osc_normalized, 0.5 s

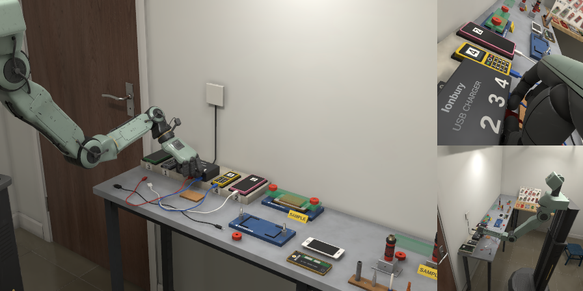R 661 -262 843, 14 -14 -98, -37 -93 8, 2, tips 19 41 129, 25 71 132, 8 54 76, -13 51 67. Base. Camera -977 -1083 1728, 85 37 -38, 40 -92 0

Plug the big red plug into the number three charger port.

[-0.043, 0.007, 0.006, -0.019, 0.005, 0.014, 0.90, -0.034, -0.108, 0.043, -0.020, 0.112, 0.057, 0.000, 0.000, 0.000, 0.000, 0.000, 0.000, 0.000, 0.000, 0.000]
